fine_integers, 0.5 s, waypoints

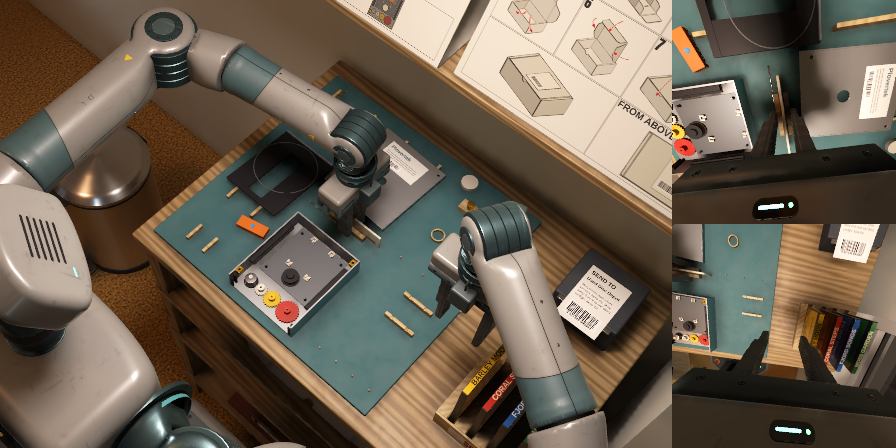R 500 -330 185, 0 0 -100, 1 -100 0, 56. L 595 -42 24, 2 0 -100, 100 0 2, 24. Base. Camera -27 -510 1331, 40 32 -86, 67 -74 3
49986,-33045,18522,-31384,-123,47,5642,59528,-4240,2361,22152,22072,324,2416,0,0,0

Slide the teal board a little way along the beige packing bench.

49878,-33063,18554,-31382,-122,32,5642,58717,-4386,2396,22178,22232,72,0,-6,2,0
